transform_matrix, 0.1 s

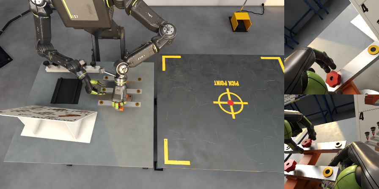R 431 107 81, 2 84 -54, 100 -2 -1, 13, tips 17 26 124, 17 65 125, 6 45 63, -10 43 56, -22 42 51. L 515 211 104, 0 0 -100, -99 15 0, 44, tips 15 -18 124, 24 -76 126, 6 -77 125, -10 -40 66, -21 -39 59. Base. Camera 897 385 965, -45 -4 -89, -5 100 -3
right matrix: 0.019 1.000 0.017 0.431 0.542 -0.025 0.840 0.107 0.840 -0.007 -0.543 0.081; gripper: 0.013; thumb: 0.017 0.026 0.124; index: 0.017 0.065 0.125; middle: 0.006 0.045 0.063; ring: -0.010 0.043 0.056; little: -0.022 0.042 0.051
left matrix: -0.151 -0.989 0.001 0.515 -0.989 0.151 -0.003 0.211 0.003 -0.002 -1.000 0.104; gripper: 0.044; thumb: 0.015 -0.018 0.124; index: 0.024 -0.076 0.126; middle: 0.006 -0.077 0.125; ring: -0.010 -0.040 0.066; little: -0.021 -0.039 0.059
base: 0.000 0.000 0.000

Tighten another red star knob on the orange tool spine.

right matrix: 0.020 1.000 0.017 0.431 0.542 -0.025 0.840 0.107 0.840 -0.007 -0.542 0.081; gripper: 0.000; thumb: 0.020 0.060 0.110; index: 0.021 0.033 0.111; middle: 0.006 0.045 0.062; ring: -0.011 0.043 0.055; little: -0.021 0.041 0.052
left matrix: 0.281 -0.960 0.006 0.516 -0.960 -0.281 0.004 0.211 -0.003 -0.007 -1.000 0.105; gripper: 0.035; thumb: 0.015 -0.022 0.124; index: 0.024 -0.070 0.126; middle: 0.006 -0.072 0.125; little: -0.022 -0.039 0.059
